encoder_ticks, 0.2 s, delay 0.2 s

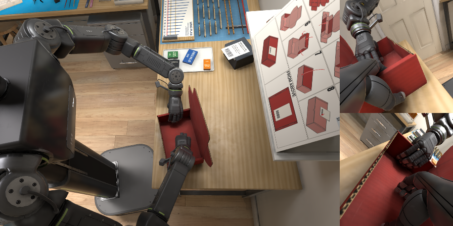R joints 37 32 -75 89 -112 42 143, 409 -31 814, 1 1 -100, 14 99 1, 60, tips 12 2 104, 17 75 105, 3 75 105, -10 77 102, -23 78 91. L joints 35 38 -67 75 108 -61 -76, 387 114 820, -28 -17 -94, 2 98 -18, 6, tips 14 -32 103, 17 -50 104, 3 -52 104, -11 -51 102, -25 -52 91. Torso joints 840. Base. Camera 409 -301 1723, -2 44 -90, 98 -16 -10
2473,2415,1190,3062,776,2521,3673,60,12,2,104,17,75,105,3,75,105,-10,77,102,-23,78,91,2449,2477,1283,2905,3275,1352,1182,6,14,-32,103,17,-50,104,3,-52,104,-11,-51,102,-25,-52,91,840,0,0,2048

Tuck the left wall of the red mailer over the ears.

2469,2409,1186,3042,786,2517,3657,60,12,3,104,18,75,105,3,76,106,-10,77,102,-23,78,91,2446,2457,1282,2861,3291,1334,1172,0,14,-40,100,17,-47,103,3,-52,104,-11,-50,102,-24,-51,92,838,0,0,2048
